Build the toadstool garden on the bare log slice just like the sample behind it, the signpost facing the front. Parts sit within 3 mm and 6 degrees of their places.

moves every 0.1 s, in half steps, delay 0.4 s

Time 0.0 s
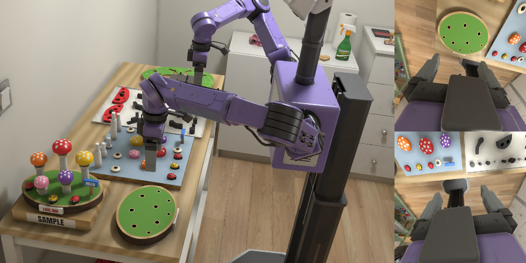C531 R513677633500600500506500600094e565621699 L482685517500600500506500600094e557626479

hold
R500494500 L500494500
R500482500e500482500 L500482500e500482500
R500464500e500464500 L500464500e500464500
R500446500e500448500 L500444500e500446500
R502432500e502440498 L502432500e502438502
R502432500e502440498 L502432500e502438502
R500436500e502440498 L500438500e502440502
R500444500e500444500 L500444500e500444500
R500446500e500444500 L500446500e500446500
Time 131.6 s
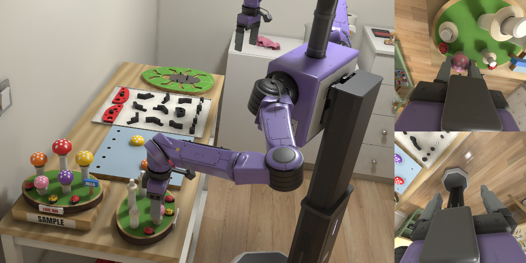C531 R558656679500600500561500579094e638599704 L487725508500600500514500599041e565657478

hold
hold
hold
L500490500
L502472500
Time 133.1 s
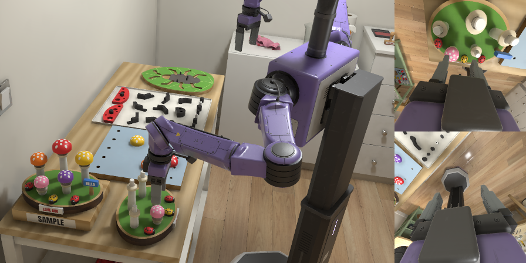C531 R558656679500600500561500579094e638599704 L487714516500600500514500599052e561653478

L496522643502500500504
L494522643502500500500
L491522645
L491522645
L491522645
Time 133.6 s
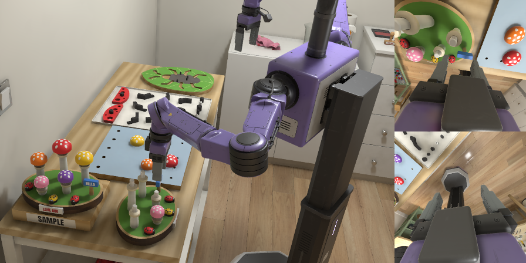C531 R558656679500600500561500579094e638599704 L486715544500600499514501599055e540649481

L492522643
L492522643502500500503
L492522643
L491522645
L491522645
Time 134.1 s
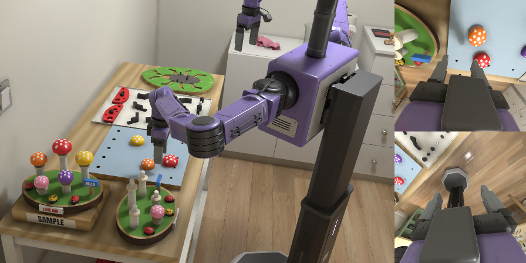C531 R558656679500600500561500579094e638599704 L484720573500600499514501599056e513648496

L492520641
Re500502500 L491520634e461510629
L492518616e475512609
L495514590e485512587
L494508560e492506556
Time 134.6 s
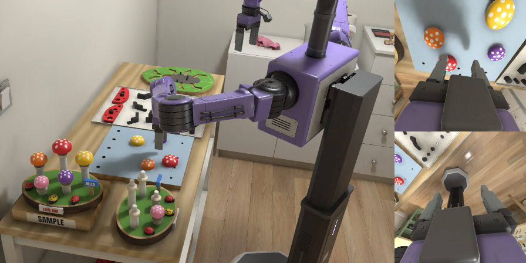C531 R558656679500600500561500579094e638599704 L483725601500600499514501599059e495647522

Re500498502 Le497504530
L496500511
hold
hold
hold
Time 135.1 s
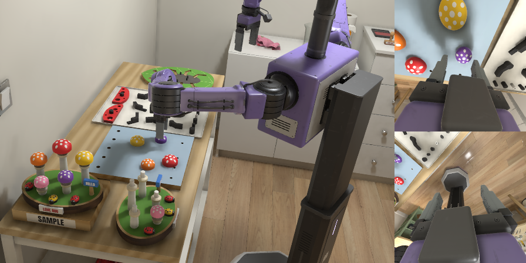C531 R558656679500600500561500579094e638600703 L482728624500600499514500599059e489648544

L500510500
L500522500
L500538498
L498546498
L498542500
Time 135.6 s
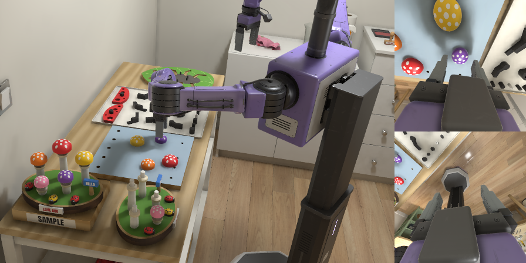C531 R558656679500600500561500579094e638599704 L482728625500600500514500599059e489649545

L500534500
L500520500
hold
hold
L500500500500500500460
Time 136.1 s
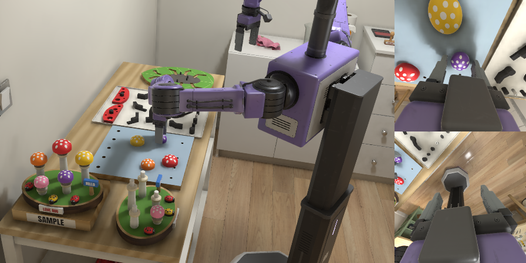C531 R558656679500600500561500579094e638599704 L481735625500600500514500599059e489651546

L500500500500500500460
L500500500500500500460
L500500500500500500490
L500500500500500500490
L500500500500500500490
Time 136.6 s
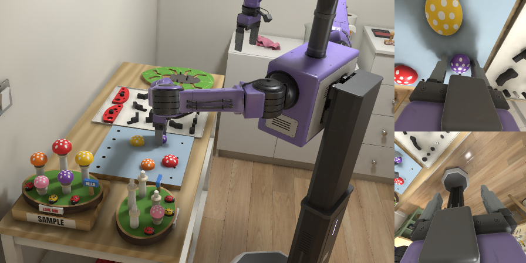C531 R558656679500600500561500579094e638599704 L481737625500600500514500599045e489652547

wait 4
L500482498e500496490
L502464490e501492484
L503446470e503484460
L508438444500498500500
L509444410
L512450386500496500500
L512460370498496500500
L514468362498494500500e552494365
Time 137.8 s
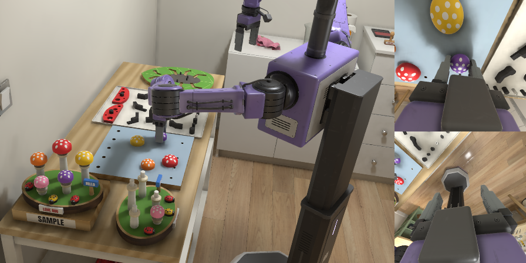C531 R558656679500600500561500579094e638599704 L481733624500600500514500599045e489651544

L514472360498494500500
L514476358498494500500
L512476358498494498500
L512480358498494498500
L510480358498494498500
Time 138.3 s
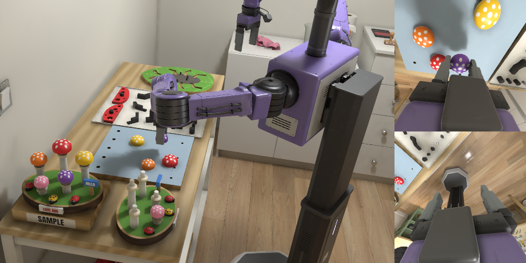C531 R558656679500600500561500579094e638599704 L483723602499600501512499599045e495646522

L510482360498494500500
L508484357498494500500
L506486357498494500500
L504490357498494500500
L500494358
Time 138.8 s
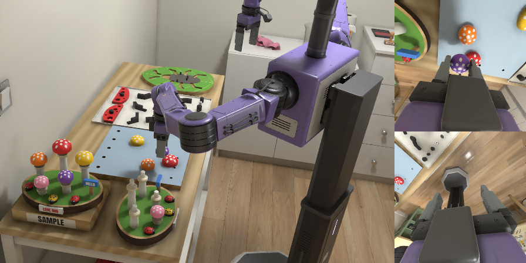C531 R558656679500600500561500579094e638599704 L486719574500600501508499600045e513648496

L495500363498496500500
L492506373498496500500
L489508397
L493508424
L493506456
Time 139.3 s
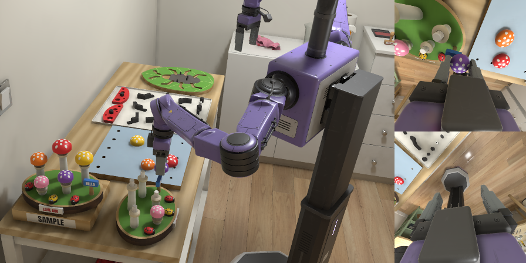C531 R558656679500600500561500579094e638599704 L487716546500600500504500600045e539652481

hold
L499502494
hold
hold
L500510500
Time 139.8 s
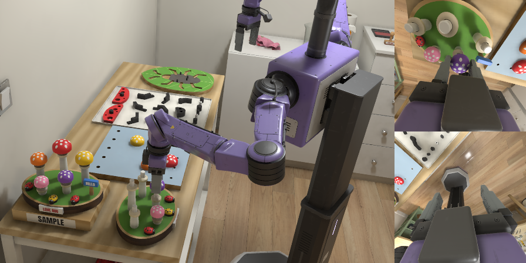C531 R558656679500600500561500579094e638599704 L485717527500600500502500600045e553653478

L500520500
L500528500
L500528500
L500520500
hold
hold
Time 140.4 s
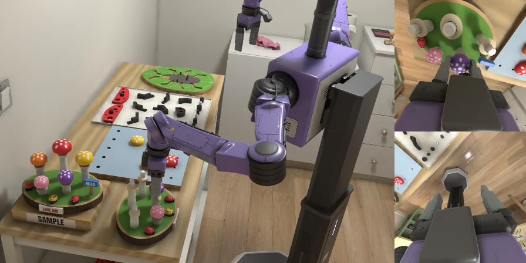C531 R558656679500600500561500579094e638599704 L485719526500600500502500600045e553653479

hold
L500502500500500500511
hold
hold
hold
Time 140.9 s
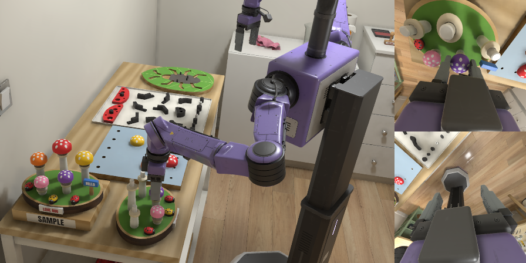C531 R558656679500600500561500579094e638599704 L485722526500600500502500600045e553654479

L500488500
L500470500
L501450504
L502436513
L500436535500502500500
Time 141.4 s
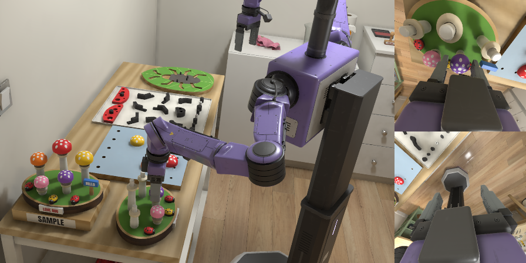C531 R558656679500600500561500579094e638599704 L485722526500600500502500600056e553654479

L497448566
L491472598500506498503
L487496624500508498500
L481520635500510498500
L475538636502510500500
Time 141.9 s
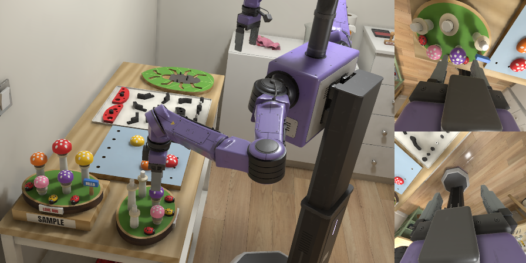C531 R558656679500600500561500579094e638599704 L485712528499600500502500600056e553652478

L471552633502510500503
L465560630502510500500
L464562626502508500500
L463562619502508502500
L468554604502506502500
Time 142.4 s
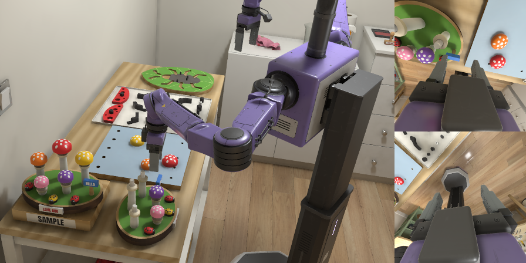C531 R558656679500600500561500579094e638599704 L482713553500600499508500600062e533649484

L474544581
L485528552
L491514527
hold
hold
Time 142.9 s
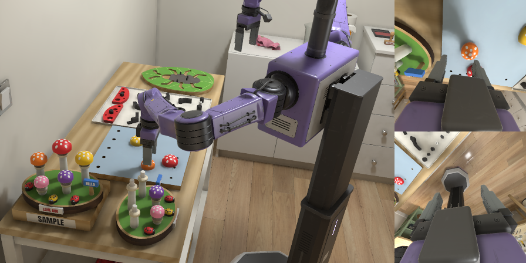C531 R558656679500600500561500579094e638599704 L475725576500600500513500599062e509648501

hold
hold
L500512498
L500524498
L500540498
L500546500
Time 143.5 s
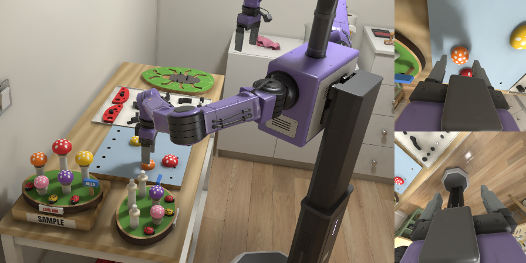C531 R558656679500600500561500579094e638599704 L473728581500600500514500599062e503648507

L500544500
L500534500
L500520500
L500510500
hold
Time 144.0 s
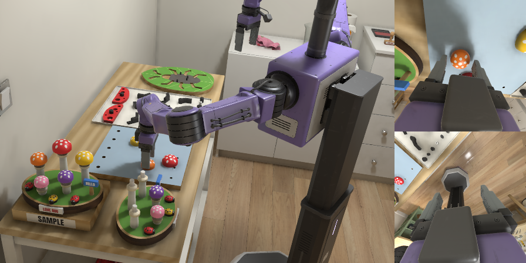C531 R558656679500600500561500579094e638599704 L473734581500600500514500599062e503649508

L500500500500502500460
L500500500500500500460
L500500500500500500460
L500500500500500500490
L500500500500500500490
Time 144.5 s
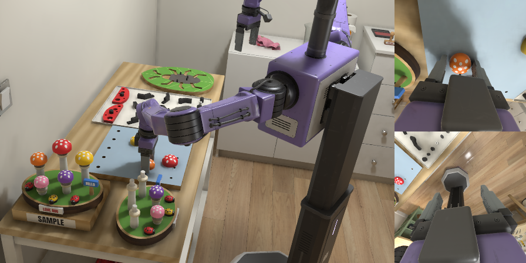C531 R558656679500600500561500579094e638599704 L473737581500600500514500599057e502650509

L500500500500500500490
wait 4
L502482498
L503462492
L511436473500502500500
L519420450
L531414424500504500500
L537416405498506500500
L539424391
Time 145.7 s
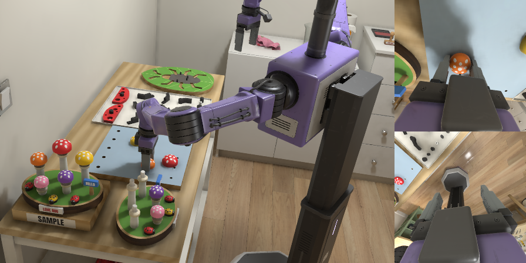C531 R558656679500600500561500579094e638599704 L473735581500600500514500599049e502649508

L540432383498506498500
L538444377498506498500e627508423
L533452370498506498500
L523462364498506500500
L514470360498506500500
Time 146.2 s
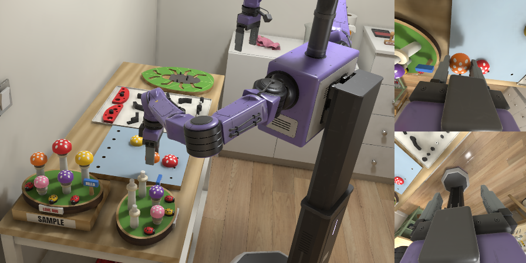C531 R558656679500600500561500579094e638599704 L479719567499600501517500599049e517648493

L500482360498506500500
L490490360498506498500
L473498361498506500500
L460506365498506500500e537522498
L448516375
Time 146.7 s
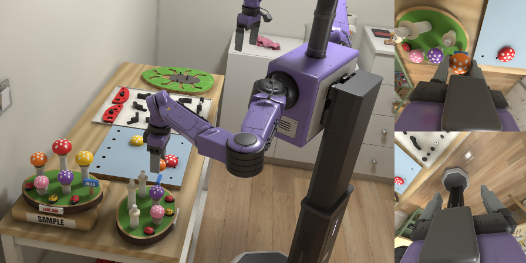C531 R558656679500600500561500579094e638599704 L484710541499600501521499598049e543651480

L444522391498504500500
L447524418
L457520444
L473512469500502502500
L486506485
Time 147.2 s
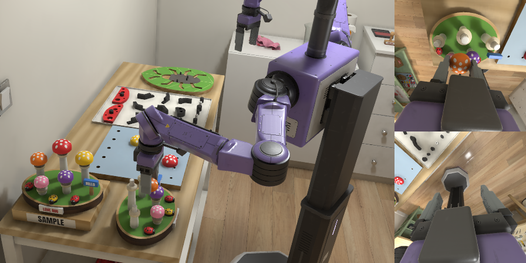C531 R558656679500600500561500579094e638599704 L479709514500600500525500597049e555654478

hold
hold
hold
hold
hold
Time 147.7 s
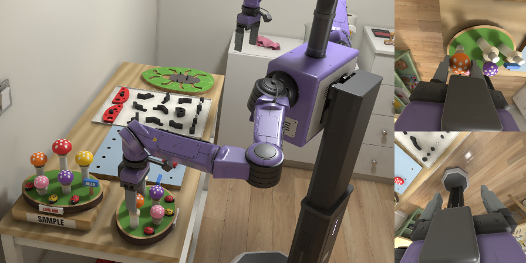C531 R558656679500600500561500579094e638599704 L471713503500600500526500596049e552656479

L500508502
L500518502
L500528502
L498528500
L500522500
L500510500
hold
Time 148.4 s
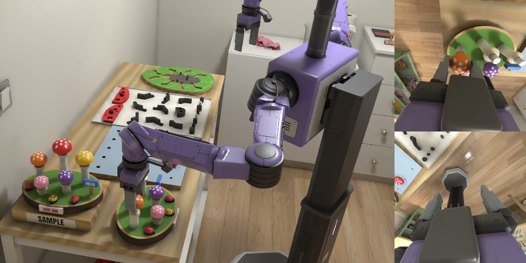C531 R558656679500600500561500579094e638599704 L471714503500600500526500596049e552656479

hold
hold
L500500500500500500511
hold
hold
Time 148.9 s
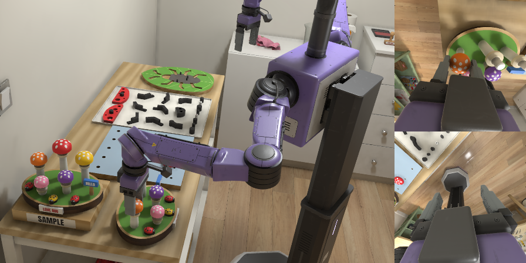C531 R558656679500600500561500579094e638599704 L471718503500600500526500596049e551656479

hold
L500490500
L500472500e500500500
L499448504e496490499
L500424512e494486499
L501418531
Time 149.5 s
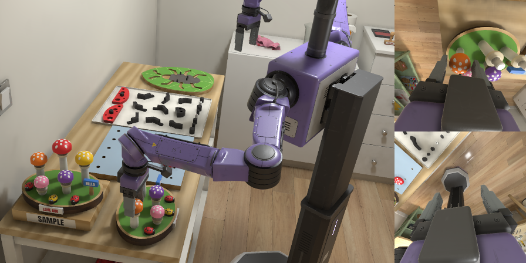C531 R558656679500600500561500579094e638599704 L471718503500600500526500596060e552656479

L500426559500498500500
L497448589
L494470619500496498500
L491492636500496498503
L489508646500496498500
